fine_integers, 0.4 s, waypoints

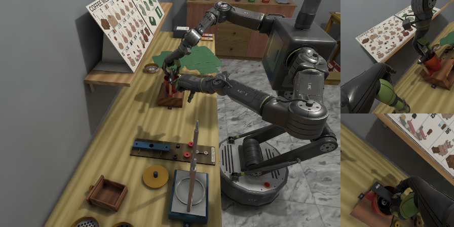R 585 -14 172, -1 2 -100, 100 3 -1, 31, tips 14 22 124, 23 68 125, 6 69 125, -10 42 58, -22 41 53. L 510 213 218, 43 -24 -87, -77 41 -49, 65, tips 15 8 124, 15 -101 125, 6 -43 74, -10 -40 66, -21 -39 59. Base. Camera 448 977 760, 11 -74 -66, -99 -14 0
58466,-1437,17238,-21750,-22433,-92,3150,1429,2203,12407,2309,6848,12537,607,6859,12539,-1022,4155,5808,-2171,4071,5254,50997,21284,21800,-14391,24118,-6376,6527,1531,785,12436,1452,-10150,12497,617,-4335,7384,-1003,-4025,6564,-2114,-3876,5915,0,0,0

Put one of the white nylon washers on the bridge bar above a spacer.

58466,-1448,17235,-21756,-22439,-61,3126,1483,2310,12405,2322,7006,12536,595,7062,12539,-1022,4014,6477,-2160,3904,5861,50991,21279,21800,-14391,24122,-6369,6536,1535,791,12452,1452,-10157,12537,618,-4337,7396,-1008,-4030,6584,-2120,-3897,5874,-6,-4,2
